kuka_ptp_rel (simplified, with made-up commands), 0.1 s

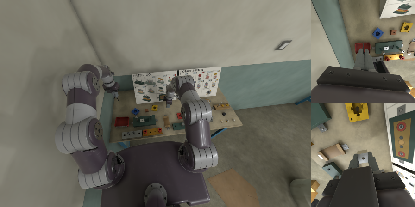R joints 1 55 28 64 0 32 -80, 529 -196 84, 0 0 -100, 98 -20 0, 30. L joints 4 31 31 64 0 55 159, 544 219 278, 1 0 -100, -31 -95 -1, 4. Torso joints 862. Camera 16 -10 887, 56 -8 -82, -14 -99 0

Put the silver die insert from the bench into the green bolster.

R: PTP_REL {A1 -0.17, A2 -2.97, A3 -0.14, A4 1.80, A5 -0.01, A6 1.31, A7 0.17}
R: GRIP(0.0)
L: PTP_REL {A1 0.00, A2 0.05, A3 -0.03, A4 -0.05, A5 0.00, A6 0.04, A7 0.00}
L: GRIP(0.0)
